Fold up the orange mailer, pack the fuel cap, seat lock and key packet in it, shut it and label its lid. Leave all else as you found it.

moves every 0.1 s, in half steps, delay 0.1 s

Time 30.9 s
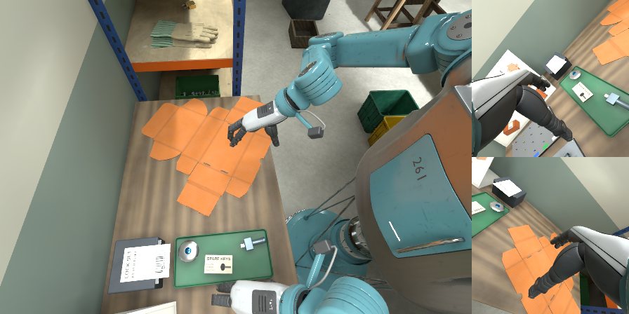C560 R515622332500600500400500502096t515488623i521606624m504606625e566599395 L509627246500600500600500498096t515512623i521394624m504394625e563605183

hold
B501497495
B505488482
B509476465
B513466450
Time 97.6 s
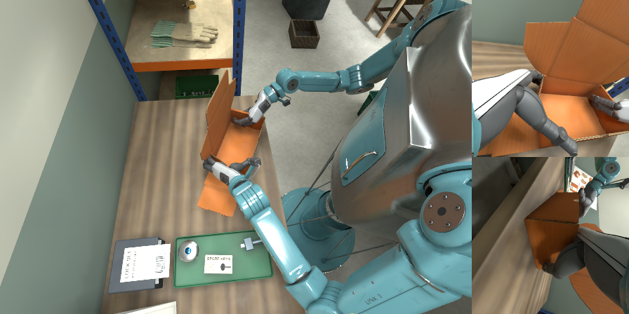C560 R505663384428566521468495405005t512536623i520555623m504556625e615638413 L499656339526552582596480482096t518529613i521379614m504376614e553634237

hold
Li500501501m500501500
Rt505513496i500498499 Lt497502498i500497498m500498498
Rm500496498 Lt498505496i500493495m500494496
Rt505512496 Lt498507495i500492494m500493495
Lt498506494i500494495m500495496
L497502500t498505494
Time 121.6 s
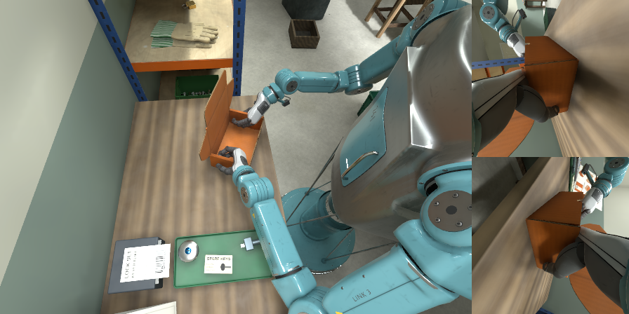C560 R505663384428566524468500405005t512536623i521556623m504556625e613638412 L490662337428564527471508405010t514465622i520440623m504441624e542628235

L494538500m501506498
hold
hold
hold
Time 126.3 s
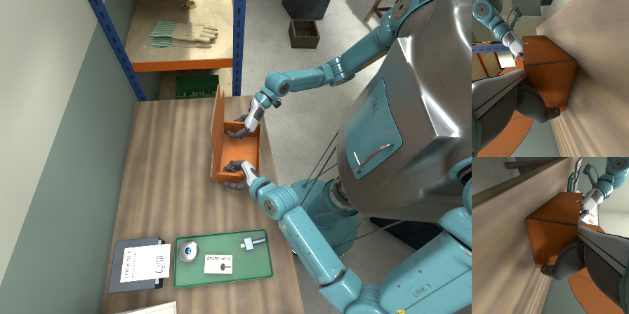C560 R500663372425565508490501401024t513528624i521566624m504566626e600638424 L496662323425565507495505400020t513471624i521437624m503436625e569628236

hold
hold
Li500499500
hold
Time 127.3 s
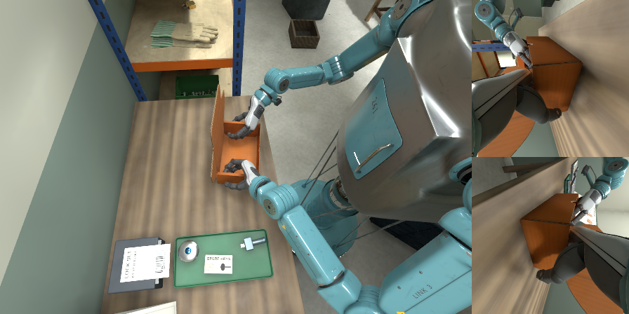C560 R501659372428569504492498400045t515517625i521577625m504577626e598636426 L497659322429570508494506400024t515472624i521433625m504434625e567626234

R519428482491498456500 L516432479505502453500
R511448465496504455500 L507450461512500455500
R500472450497510456500 L497466445518496455500
R492490445498516458500 L490474438521494455500
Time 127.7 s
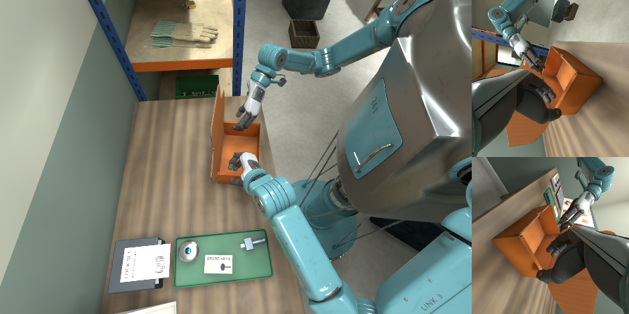C560 R505646368451587499491493401045t515517625i521577625m504577626e584631427 L502646318454588513495512401024t515472624i521433625m504434625e558615229

R487504446501520460500 L490474438521494455500
R487514452499520465500 L489476439522496457500
R490528460501516472500 L484480446525498462500
R494552473500510483500e497510465 L474488458533502474500
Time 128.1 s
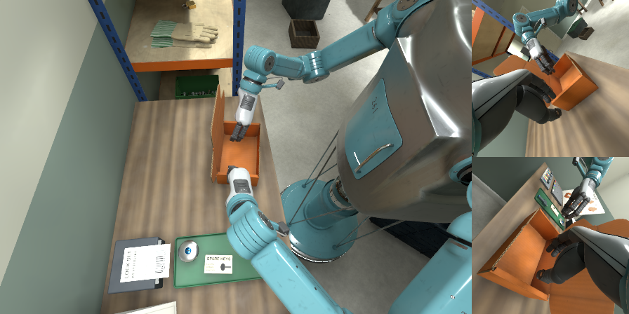C560 R504646357479598503477498403045t515517625i521577625m504577626e571629415 L501640305482595526506527404024t515472624i521433625m504434625e560608222

R498572486 L465496469539506485500
R499582493 L457504478543506493500
R499572496500500500500 L451508483547506497500
R500550497 L446512493548508498500
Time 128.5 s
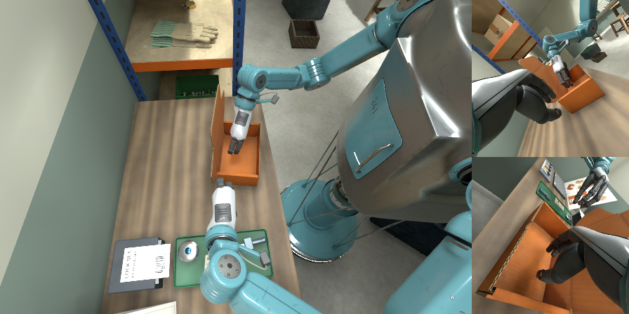C560 R504659353487599504473500404045t515517625i521577625m504577626e572631410 L494639299496586551507551414024t515472624i521433625m504434625e560612225

R500528500 L443514507545508501500
R501518501 L446516527538508502500
R500518503 L455518540531506504500
L482514550520504503500
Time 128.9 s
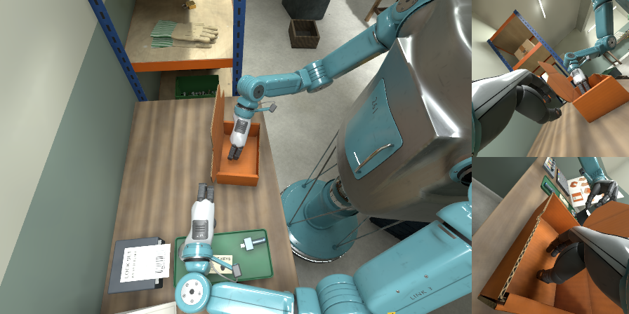C560 R504666353487599504473500404045t515517625i521576625m504577626e574633409 L485640300499567574503574433024t515472624i521433625m504434625e549618242

R501518504 L509508550
L533504526500496500500
L552502503500494500500
Ri500502501 L561502500500492500500
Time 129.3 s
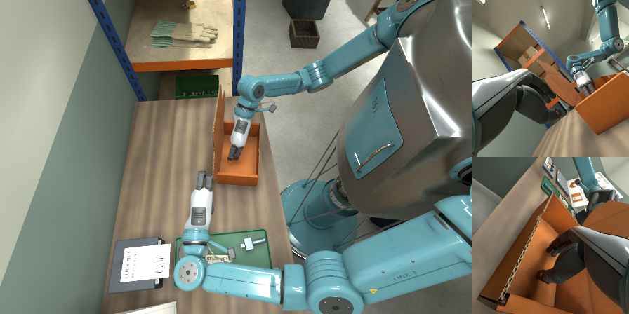C560 R504666353486599503473499404045t515517624i521576625m504577626e574633409 L484641310499557582500582443024t515472624i521433625m504434625e549621248

Rt501500500 L559502513500490500500
L553500530501488499500e565526466
Rt501501500i500503501 L544498544501486499500i501499501e554522479
L526496553500484500500
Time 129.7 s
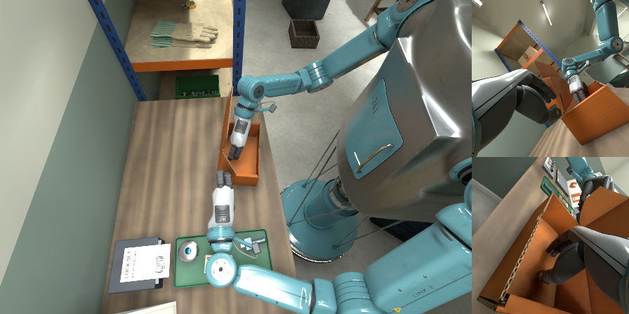C560 R504666353486599503473499404045t515516624i521575625m504577626e574633409 L496642312493557581505582443023t515472624i520435625m504434625e564628240

Ri501504501 L506492558500482500500
L487490556501480499500i501497501
L473492553500480500500i500499500m500498501
Ri501505501 L459500547500482500500
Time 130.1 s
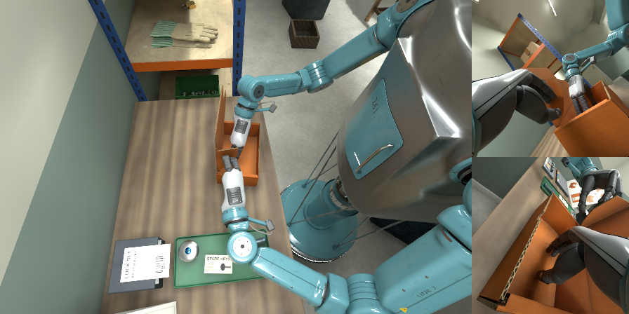C560 R504666353486599502473499404045t515516624i521575625m504577626e574633410 L498640323482557580513582444023t515472624i521434626m504436624e570631241

Rt501502500 L449506540500484500500m500496502
L445516533500486500500
Rt501501500i500505500 L446520524500488500500
L464518515500492500500m499496502
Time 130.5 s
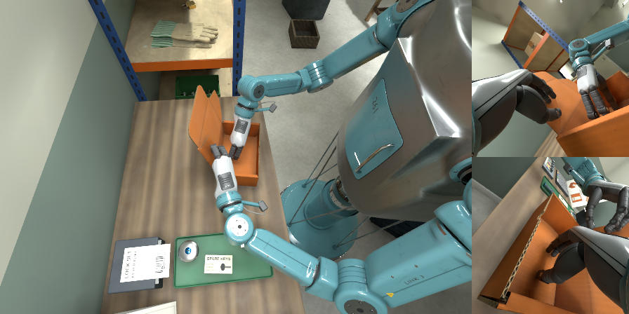C560 R503666353486599502473498404044t515517624i521576626m504577626e574633410 L489640331473557578519582446023t515472624i521434626m505436624e566633248

L486508505497498500500m499495503
L517498495494506500500t500502501m499496502e501490475
L543488487492514497500
Rt502498500i502500500 L557482482490522496500
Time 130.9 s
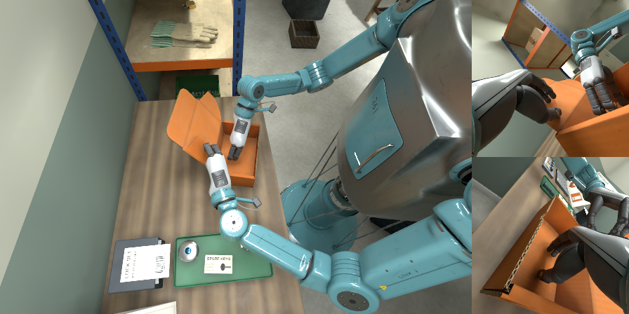C560 R503666353486599503473499404045t515518624i520580625m504577626e574633409 L486641333472558576519582445024t515472624i521434626m504433626e564633250

L557480482487526498500
Ri502499501 L557482484484528501500m500499500
Rt502498501 L556484486482530501500
Ri501498501 L554486487479534501500m500501500
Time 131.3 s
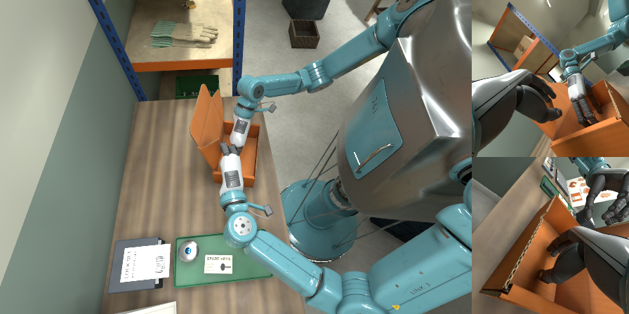C560 R503666353486599503472499404045t515518624i521579625m504577626e574633409 L498638329485565575510576436026t515473625i521434626m504431626e565628240

Rt501498501 L547486488479532501500m501502499
Ri501498500 L530492494487520501500
Rt501497500 L511498497
Ri501498500
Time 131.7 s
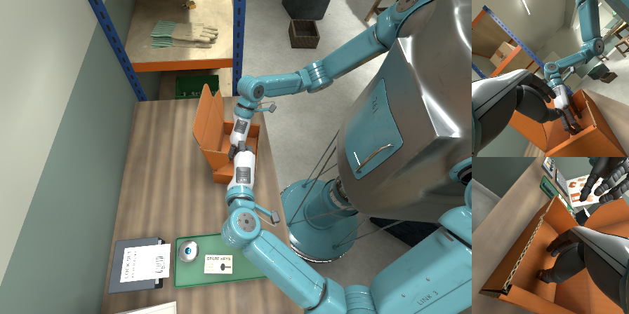C560 R503666353486599503472499404045t515518625i521579626m504577626e574633409 L508635327498574567496567426025t515473625i521434626m504432626e561622235

Ri501497500 Lm500501500
hold
hold
hold
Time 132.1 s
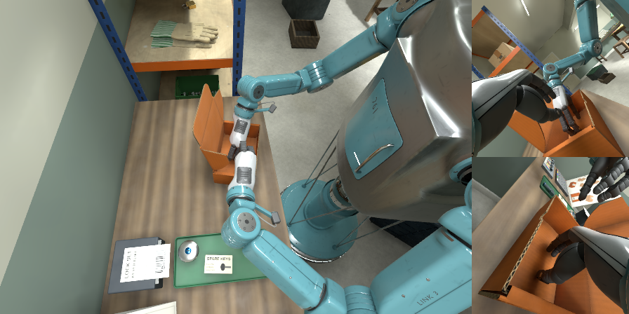C560 R503666352486599503472498404046t515517624i521578625m504577626e574633409 L509635327499574567495567426025t515473625i521434626m505434625e561623235

Ri501497500 L500498500
Ri501496500
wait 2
R505492511499506496500 Lt500505500i500495500m500495500
R507464519497512494500 Lt500510500i500489500m500489500
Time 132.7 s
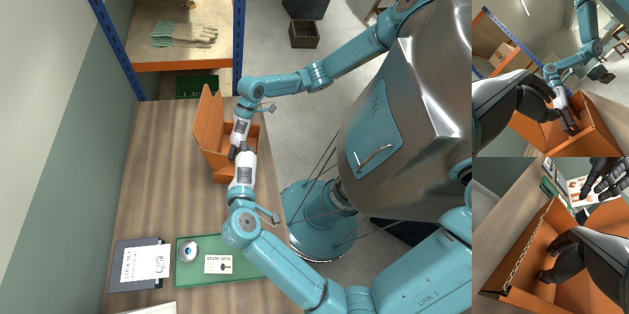C560 R503666352486599503472498404046t515517624i521578625m504577626e574633409 L509635327499574567495567426025t515473625i521434626m505434625e561622234

R502438520493514496500 Lt500515500i500484500m500484500
R502432520492514497500t499501500i499501500 L500500503497502500500t500518500i500482500m500482500
R502436523492518497500i499502500 L495510515486502502500t500517500i500484500m500483500
R505438528492522497500 L491518528474502505500e463478510
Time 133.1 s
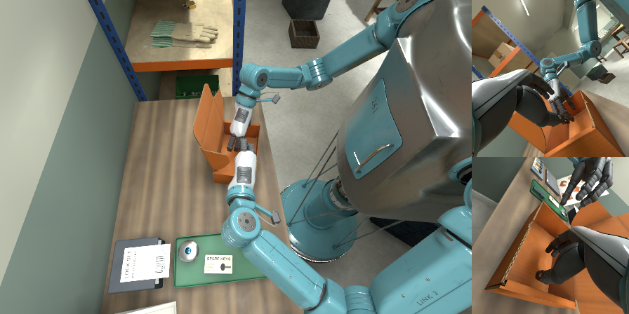C560 R504656356489599499463495407046t516515624i522574625m504577626e574632412 L509635327499575567495567425054t515487625i521418626m504419626e561622235

R510436540492532497500t500501500 L489524532469502508500e456474514
R514436553490540498500t500501500i500501500e522506518 L488524531467502509500
R517438561490546498500e528508518 L492526532467502509500
R515442565489548497500 L494526531469500508500
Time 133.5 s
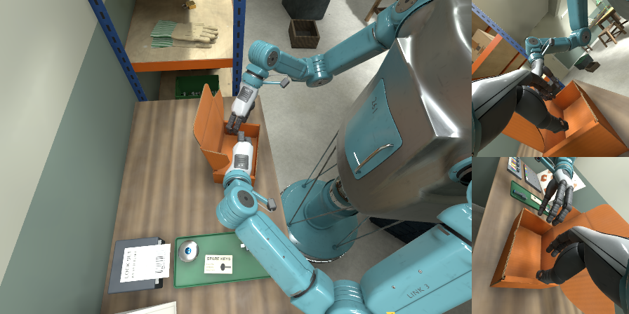C560 R506642364490599495444490418045t515516624i521576625m504577626e577632416 L507640332496587550491549414076t515498625i521408626m504408626e552618238

R507452562489550494500 L498530530469498508500
R496464556489548491500 L501532527467496509500
R486476549490546487500 L504538527469494508500
R480484546490544487500 L505544526467490506500
